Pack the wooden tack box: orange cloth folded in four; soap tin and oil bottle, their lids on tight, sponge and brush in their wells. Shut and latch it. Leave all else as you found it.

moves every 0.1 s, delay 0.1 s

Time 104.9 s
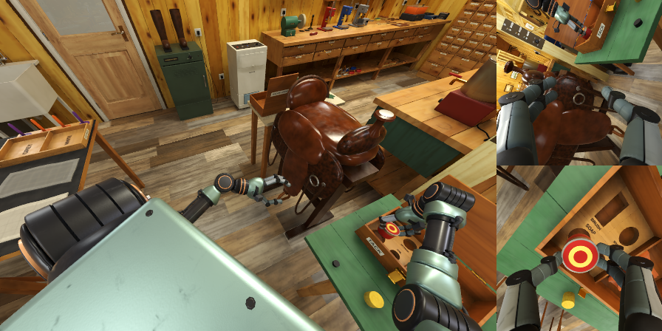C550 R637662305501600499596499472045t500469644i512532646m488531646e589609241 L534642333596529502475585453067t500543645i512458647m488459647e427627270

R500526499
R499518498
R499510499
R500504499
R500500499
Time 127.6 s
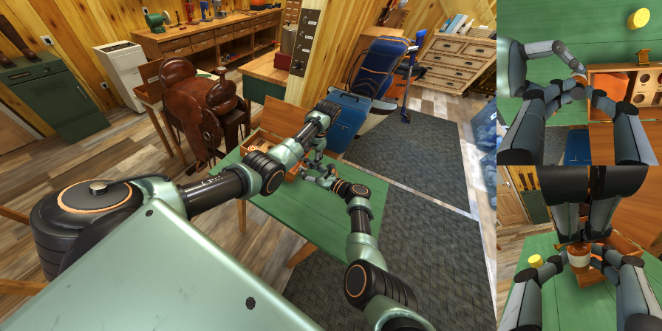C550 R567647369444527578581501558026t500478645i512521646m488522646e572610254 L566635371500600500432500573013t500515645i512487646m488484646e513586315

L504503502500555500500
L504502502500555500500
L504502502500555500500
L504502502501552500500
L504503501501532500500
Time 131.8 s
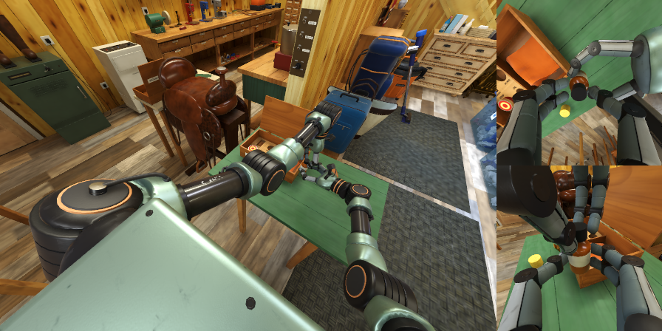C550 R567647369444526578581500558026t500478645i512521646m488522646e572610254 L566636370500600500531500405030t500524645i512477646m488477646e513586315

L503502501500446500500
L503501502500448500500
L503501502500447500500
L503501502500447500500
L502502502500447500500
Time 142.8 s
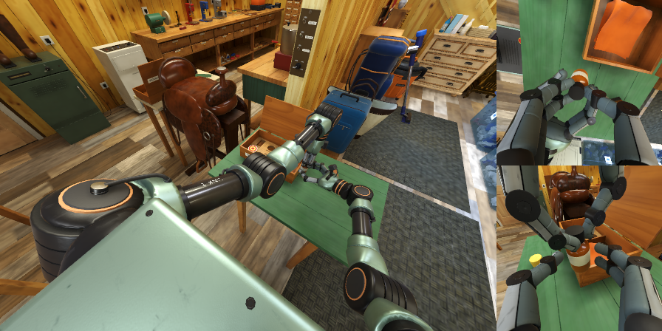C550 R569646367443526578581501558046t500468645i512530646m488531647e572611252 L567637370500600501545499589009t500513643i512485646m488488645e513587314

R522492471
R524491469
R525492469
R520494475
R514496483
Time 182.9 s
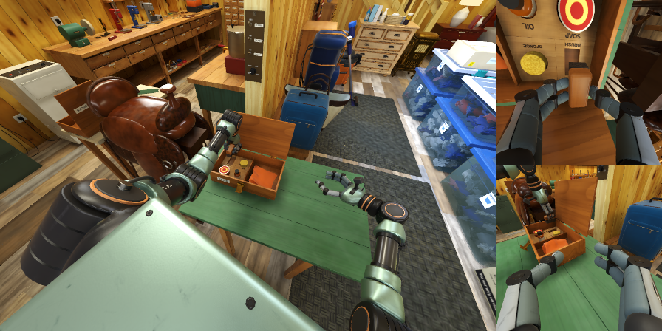C550 R579640347443526578581501559046t500468645i512530646m488531647e569622234 L476658410488596526407480530025t500521645i512478647m488478646e452609322

L500531498
L501525498
L500517498
L499510498
L500504499i500515494m500514496
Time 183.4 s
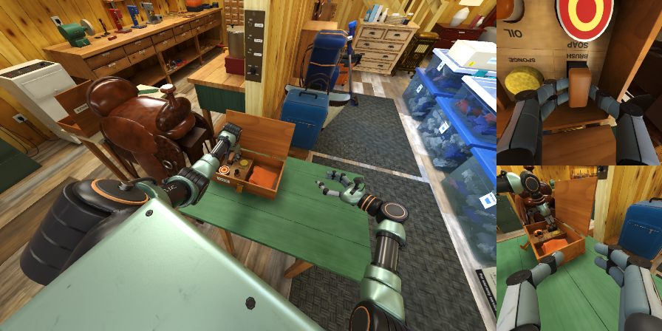C550 R579640347443526578581501558046t500468645i512530646m488531647e569622234 L476673410488596526407480531025t500521645i512478647m488478646e454611320

hold
hold
hold
hold
L500503498
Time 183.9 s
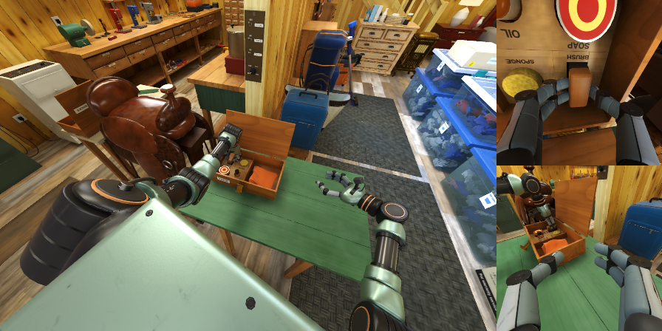C550 R579640347443526578581501558046t500468645i512530646m488531647e569622234 L476674410488596526407480531025t500521645i512479646m488479647e454611320

L500508498
L500507498
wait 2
Lt500488496i500511496m500510497
Lt500496499i500504499m500503499
Lt500501500i500499500m500499500
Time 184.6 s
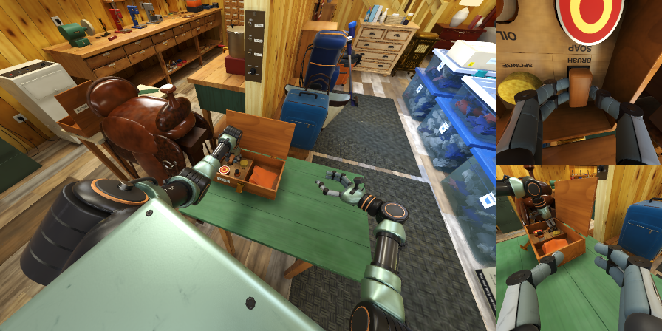C550 R579640347443526578581501558046t500468645i512530646m488531647e569622234 L476676410488596526407480531025t500521646i512479646m488479647e455611320

Lt500502500i500498500m500498500
Lt500503500i500496500m500497500
Lm500497500
hold
Li500496501
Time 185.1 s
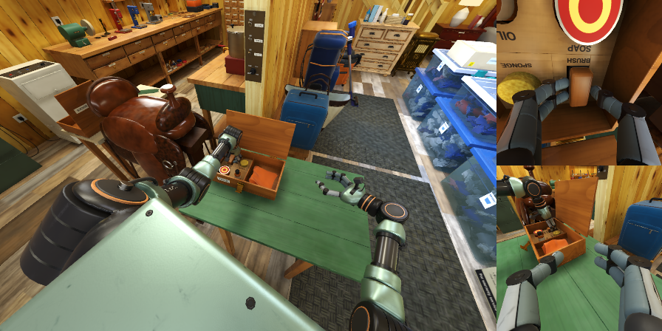C550 R579640347443526578581501558046t500468645i512530646m488531647e569622234 L476676410488596526407480531032t500525646i512477646m488476647e455611320

L500499499i500496501
Li500496501
Li500495501
hold
Lt500501499i500495501
L499498499t500504499i500492501m500497500
L499489499t500505499i500491501
L499478499t500505500i500492501m500498500
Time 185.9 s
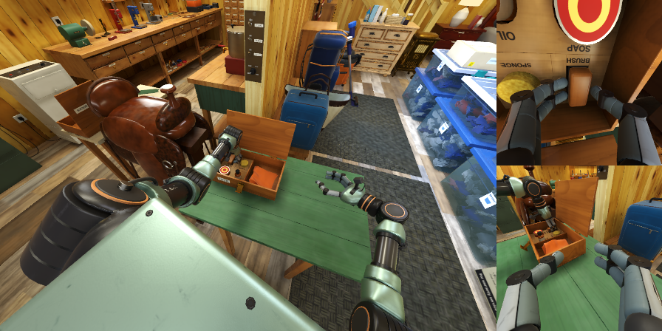C550 R579640348443526578581501558046t500468645i512530646m488531647e569622234 L476676410488596526407480531035t500526645i512474646m488474647e455611320

L500465499t500502500i500500501
L498455499501498501500t500500501i500504500
L491449500502492504500
L484447501504484507500
R500499499 L482445503508474507500t500499500
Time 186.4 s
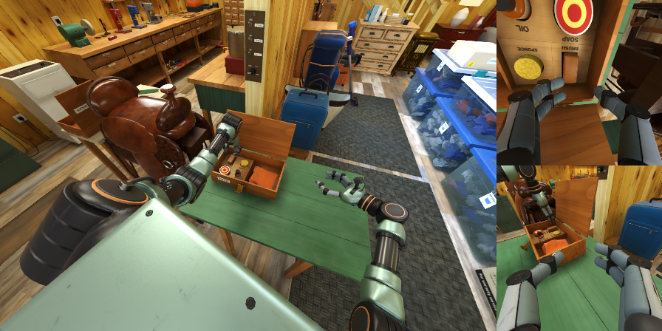C550 R579640347443526578581501559046t500468645i512530646m488531647e569622234 L474657410484595527406477526041t500530646i512471647m488472647e452610321

L486444504511467505500
L498443505512464500500
L510443506514465495500
L522446509515465491500
L531451513516466487500
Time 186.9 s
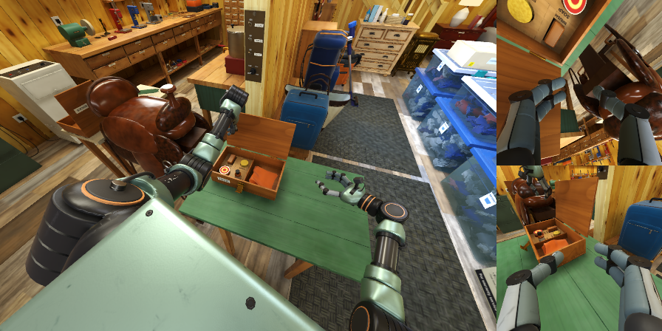C550 R579640347443526578581501558046t500468645i512530646m488531647e569622234 L470627413464589529410475464040t500529646i512471647m488472647e459602328

L537457517516468484500
L540464521517470483500
L541475524518472484500
L540485524518474485500
L531495519514480489500
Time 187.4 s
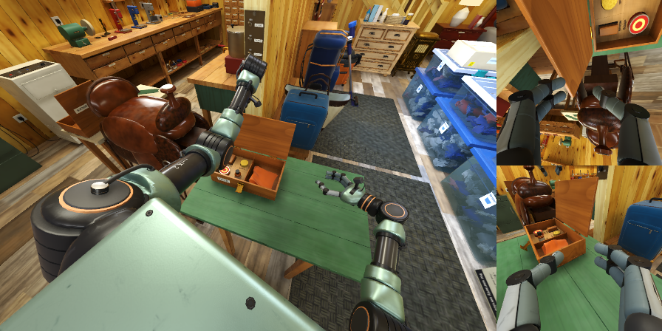C550 R579640347443526578581501558046t500468645i512530646m488531647e569622234 L490606424470588536445515418040t500529646i512472647m488472647e477585336

L520500514510486493500
L509502506506493497500
L502500501
hold
L499499498
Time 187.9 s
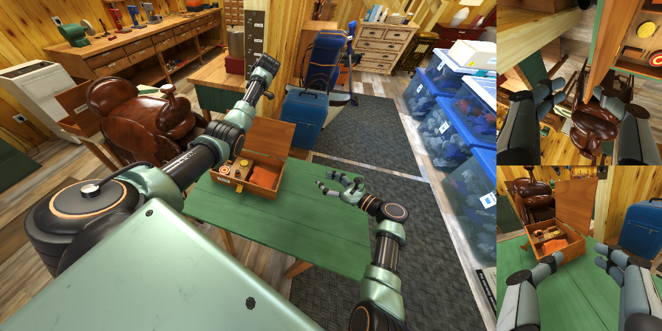C550 R579640347443526578581501558046t500468645i512530646m488531647e569622234 L500605431471585543468534412040t500529646i512472647m488472647e483577336

hold
hold
L499506498
L498514497
L498520497
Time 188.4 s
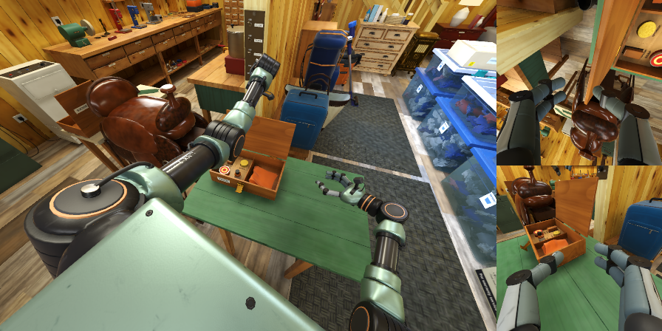C550 R579640347443526578581501559046t500468645i512530646m488531647e569622234 L500606431471585544467534412040t500529646i512472647m488472647e483578336

L499522497
L499521497
L499516497
L499508497
hold
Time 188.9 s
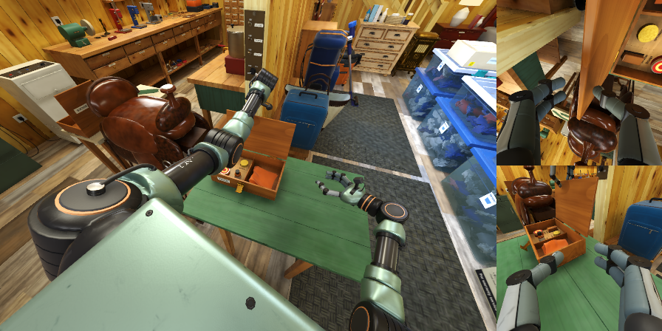C550 R579640347443526578581501558046t500468645i512530646m488531647e569622234 L499618430471585544467534412040t500529646i512472647m488472647e482584334

hold
hold
Lt500491500i500509500m500509500
Lt500488500i500512500m500513500
Lt500488500i500512500m500513500
Lt500499499i500501499m500501499
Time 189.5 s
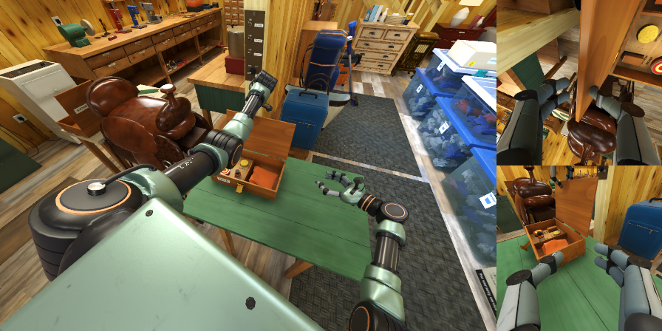C550 R579640347443526578581501558046t500468645i512530646m488531647e569622234 L499618430471585544467534412025t500522646i512480647m488481647e482584334

Lt500497498i500499499m500499499
Li500498499m500498499
Lt500492498i500504499m500504499
hold
hold
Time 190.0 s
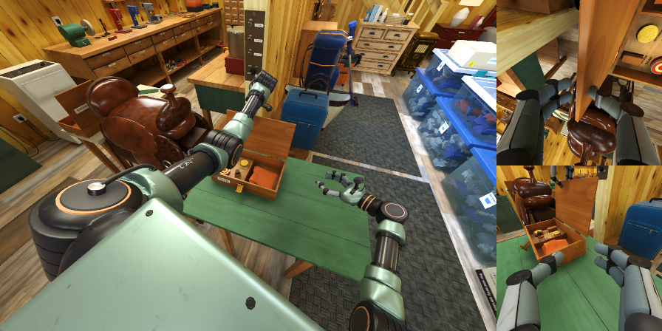C550 R579640347443526578581501559046t500468645i512530646m488531647e569622234 L499619430471585543467534412021t500521645i512482646m488483646e482584334

hold
hold
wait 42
L497497491503500499500
L493496481505500498500
L489497472507500497500t500496499i500501500m500502500
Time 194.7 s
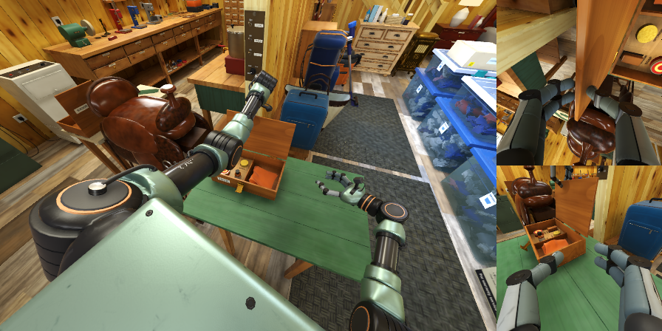C550 R579640348443526578581501558046t500468645i512530646m488531647e569622234 L499618429471585545467535412015t500517645i512485645m488485646e481587333

L488497468508500497500t500497499i500502500m500504499
L487498465509500497500t500497499
L486502462510500496500i500502500
L484506458512499496500t500497500i500502500
L483511454513499495500m500503499
